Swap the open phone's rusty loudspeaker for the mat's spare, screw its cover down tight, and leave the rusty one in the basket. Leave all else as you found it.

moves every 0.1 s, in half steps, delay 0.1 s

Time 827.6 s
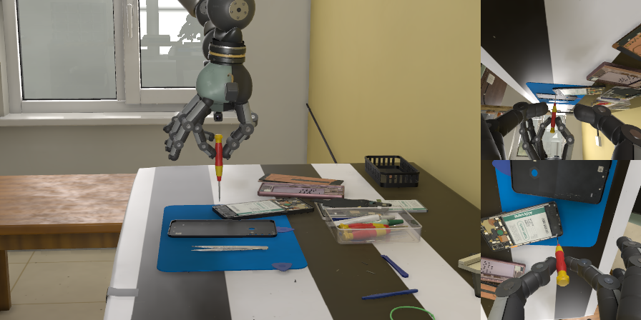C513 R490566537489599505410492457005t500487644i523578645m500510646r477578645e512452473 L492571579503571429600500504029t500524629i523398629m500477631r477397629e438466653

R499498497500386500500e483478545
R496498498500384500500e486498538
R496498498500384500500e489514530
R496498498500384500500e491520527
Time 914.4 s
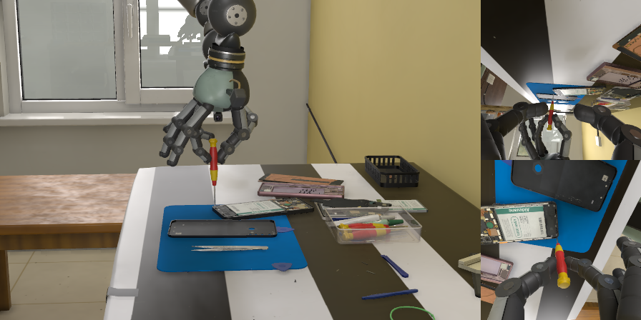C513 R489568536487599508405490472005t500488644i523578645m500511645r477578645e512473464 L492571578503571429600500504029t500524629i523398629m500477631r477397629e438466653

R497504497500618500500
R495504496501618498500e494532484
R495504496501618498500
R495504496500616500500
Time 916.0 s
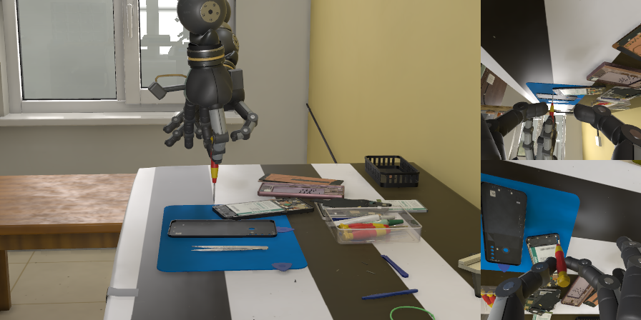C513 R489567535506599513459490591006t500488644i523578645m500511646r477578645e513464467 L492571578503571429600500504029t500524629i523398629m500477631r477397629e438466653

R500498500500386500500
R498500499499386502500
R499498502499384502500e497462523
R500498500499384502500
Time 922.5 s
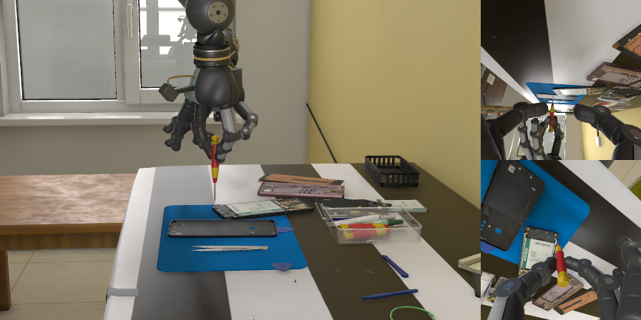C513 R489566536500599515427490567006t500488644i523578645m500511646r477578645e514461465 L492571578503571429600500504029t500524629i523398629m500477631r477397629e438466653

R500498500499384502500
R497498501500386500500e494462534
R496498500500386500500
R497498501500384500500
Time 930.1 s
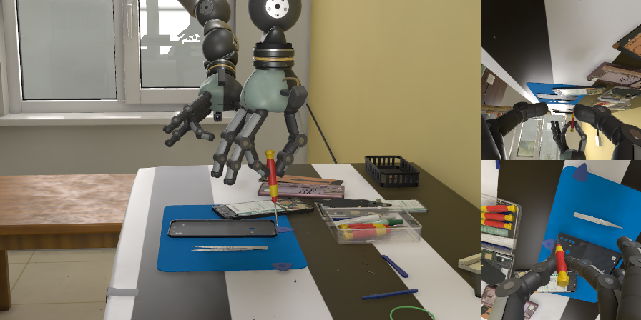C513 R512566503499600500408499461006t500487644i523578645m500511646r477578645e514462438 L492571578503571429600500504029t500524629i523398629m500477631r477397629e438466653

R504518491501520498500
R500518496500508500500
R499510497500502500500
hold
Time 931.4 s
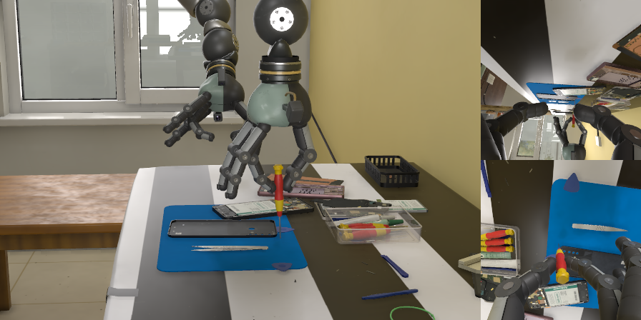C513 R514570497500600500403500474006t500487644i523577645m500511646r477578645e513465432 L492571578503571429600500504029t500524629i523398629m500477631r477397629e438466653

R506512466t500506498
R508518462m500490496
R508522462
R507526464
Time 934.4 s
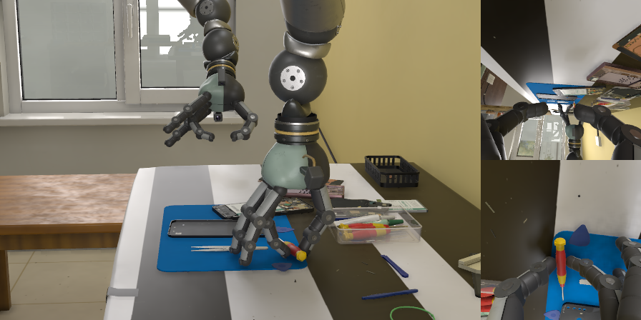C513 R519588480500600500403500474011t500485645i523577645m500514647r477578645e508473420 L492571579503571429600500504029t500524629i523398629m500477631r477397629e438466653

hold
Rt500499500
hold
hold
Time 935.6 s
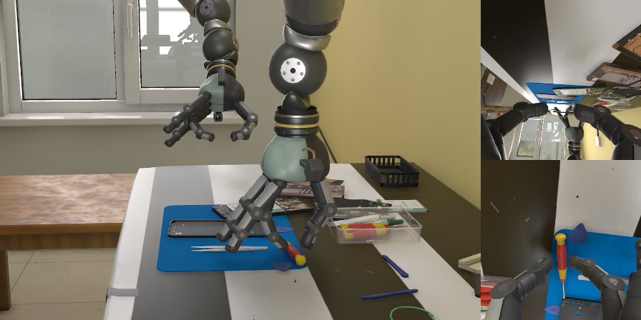C513 R519585480500600500403500474018t500481645i523597634m500517647r477597634e508472420 L492571579503571429600500504029t500524629i523398629m500477631r477397629e438466653

R499482497i500504497r500504496
Ri500502498
hold
hold
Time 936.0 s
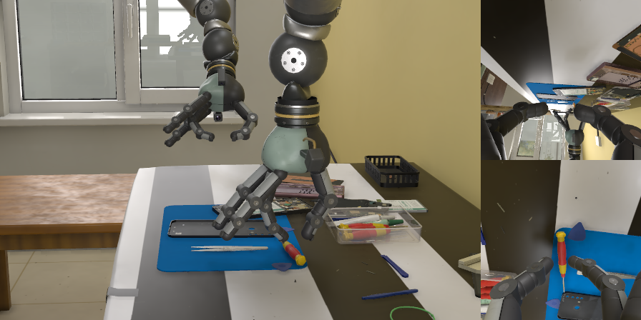C513 R519582480500600500403500474018t500481645i523602630m500517647r477602629e508470419 L492571579503571429600500504029t500524629i523398629m500477631r477397629e438466653

hold
hold
hold
R496478498t500499500m500502500 L493484501t500502500m500498500
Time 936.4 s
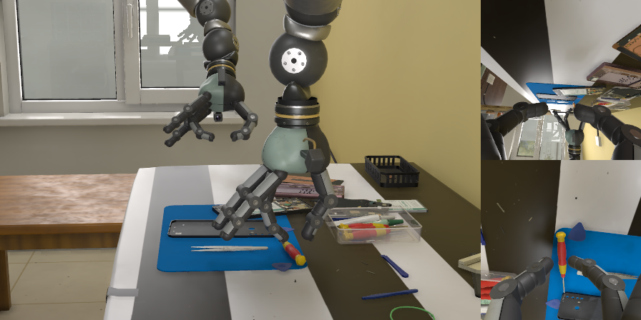C513 R519582480500600500403500474018t500481645i523602629m500517647r477602629e508470419 L492571579503571429600500504029t500524629i523398629m500477631r477397629e438466653

R493456495t500495500m500505500 L487468505t500506500m500494500
R486436487t500492500m500508500 L482458507t500509501m500491500
R474428480t500489500m500511500 L481456509t500509501m500492501
R465428470t500488500m500512500 L483458508t500506501
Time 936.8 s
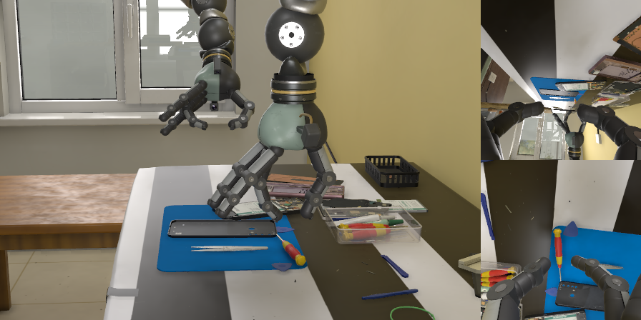C513 R517572478500600500403500474029t500476645i523602629m500523647r477602629e508465416 L489564580503571430600500504041t500530629i523398629m500471631r477397629e433464654

R462436466e482458460 L486466507m500497501
R465446470e484464465 L490474504
R470456474e482472471 L493482501
R476468479e486482477 L496490500
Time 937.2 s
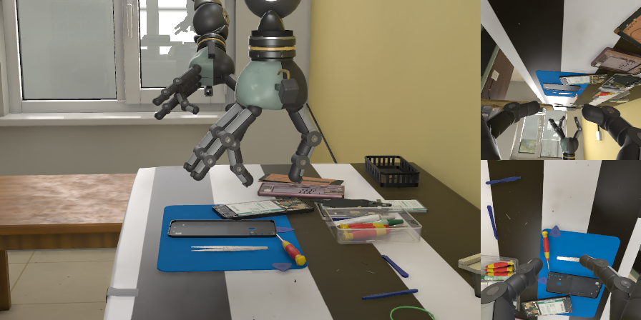C513 R509559472501600500403501474049t500466645i523602629m500533647r477602629e504456407 L487558582503571430600500504049t500534630i523398629m500467632r477397629e426461655

R483476484e490486487
R492486492
hold
hold
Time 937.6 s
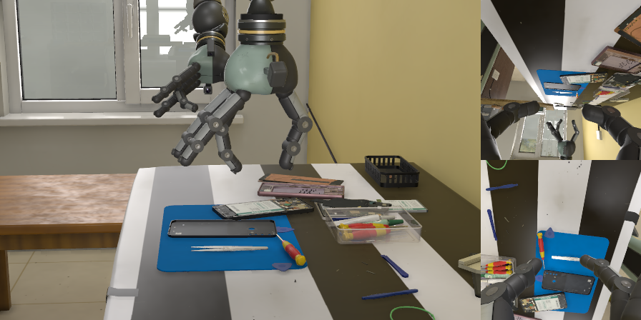C513 R506555469500600500403500474050t500466645i523602629m500533647r477602629e501453403 L487557582503571429600500504050t500535630i523398629m500467632r477397629e424461655

hold
hold
hold
hold
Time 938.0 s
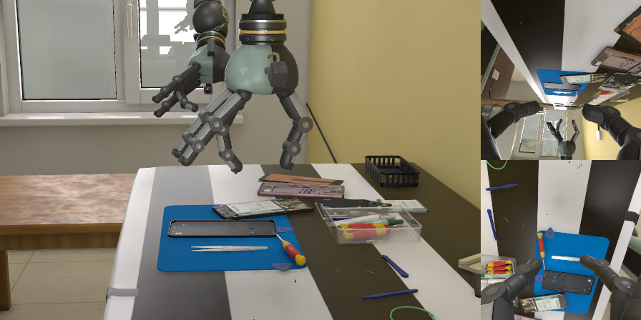C513 R507555470500600500403500474050t500466645i523602629m500533647r477602629e501453403 L487557582503571429600500504050t500535630i523398629m500467632r477397629e424461655

hold
hold
hold
hold
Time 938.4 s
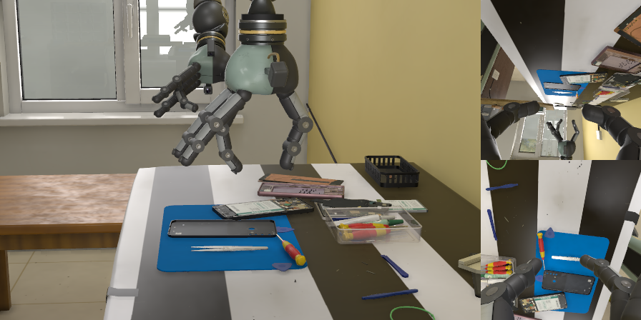C513 R507555470500600500403500474050t500466645i523602629m500533647r477602629e501453403 L487557582503571429600500504050t500535630i523398629m500467632r477397629e424461655

done
